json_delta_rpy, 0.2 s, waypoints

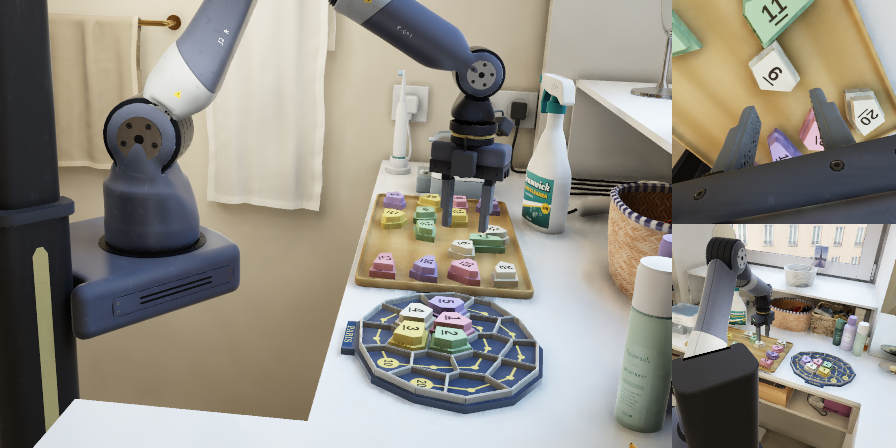R 369 -367 71, 0 0 -100, 30 -95 0, 46. Base. Camera -629 -1000 414, 71 64 -29, 68 -74 4

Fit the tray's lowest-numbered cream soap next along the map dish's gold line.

{"arm": {"position": {"x": 17.2, "y": 9.0, "z": -7.5}, "rotation": {"roll": 0.0, "pitch": 0.0, "yaw": 1.5}}}
